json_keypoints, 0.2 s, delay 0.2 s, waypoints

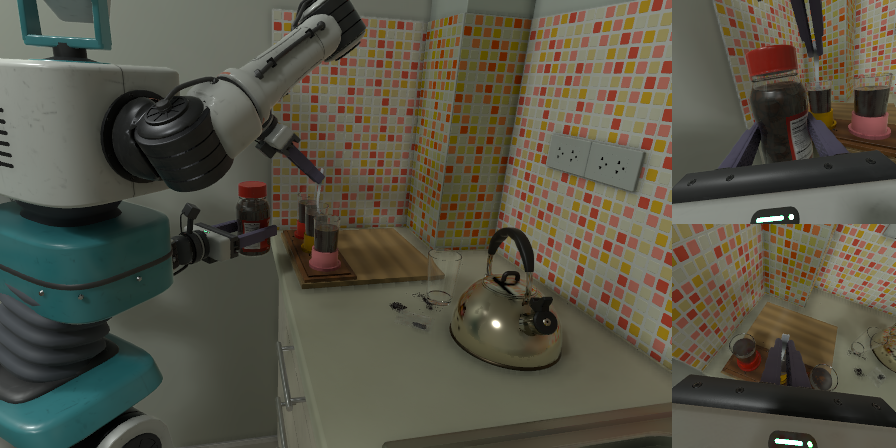R 552 -124 211, 63 -39 -67, -52 -85 0, 9. L 467 -21 87, 99 -16 0, -16 -99 0, 74. Base. Camera -332 -654 437, 84 45 -32, 48 -87 5
{"right": {"points": [476.4, -76.8, 291.7, 559.8, -111.4, 211.3, 544.8, -135.9, 211.4]}, "left": {"points": [348.6, -1.4, 86.8, 459.4, -67.1, 86.7, 474.6, 25.6, 86.8]}, "base": [0.0, 0.0, 0.000]}

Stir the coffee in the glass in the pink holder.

{"right": {"points": [465.2, -76.9, 286.4, 546.4, -115.5, 206.3, 536.0, -132.6, 206.5]}, "left": {"points": [348.5, -1.1, 87.7, 460.0, -62.2, 87.5, 473.8, 20.9, 87.5]}, "base": [0.2, 0.0, 0.000]}
